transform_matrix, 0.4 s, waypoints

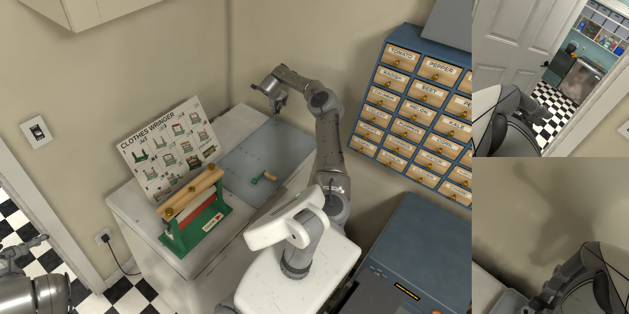R 664 -709 121, 1 0 -100, 11 -99 0, 5, tips 17 40 134, 26 61 136, 7 61 135, -11 47 60. L 606 419 377, 62 -65 -44, -69 -72 7, 104, tips 9 10 133, 25 -112 135, 6 -113 135, -11 -113 131. Base. Camera -74 335 1124, 47 -49 -73, -71 -70 1
right matrix: 0.994 0.109 0.006 0.664 0.109 -0.994 -0.004 -0.709 0.005 0.005 -1.000 0.121; gripper: 0.005; thumb: 0.017 0.040 0.134; index: 0.026 0.061 0.136; middle: 0.007 0.061 0.135; ring: -0.011 0.047 0.060
left matrix: 0.360 -0.693 0.624 0.606 -0.262 -0.717 -0.646 0.419 0.895 0.069 -0.440 0.377; gripper: 0.104; thumb: 0.009 0.010 0.133; index: 0.025 -0.112 0.135; middle: 0.006 -0.113 0.135; ring: -0.011 -0.113 0.131
base: 0.000 0.000 0.000

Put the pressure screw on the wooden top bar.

right matrix: 0.995 0.095 -0.004 0.635 0.095 -0.995 -0.001 -0.583 -0.004 0.001 -1.000 0.183; gripper: 0.000; thumb: 0.018 0.062 0.126; index: 0.023 0.049 0.131; middle: 0.006 0.053 0.131
left matrix: 0.360 -0.693 0.624 0.605 -0.261 -0.717 -0.646 0.420 0.895 0.070 -0.440 0.376
